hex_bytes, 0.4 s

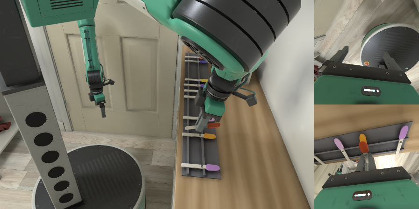R 133 510 548, -24 97 3, -9 1 -100, 11. L -308 886 1077, 0 100 0, 47 0 -88, 110. Camera 1412, 1 62 78, 100 -1 0

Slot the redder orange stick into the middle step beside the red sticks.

82D36B6FC7FFAA5809EF9801800800800800801000
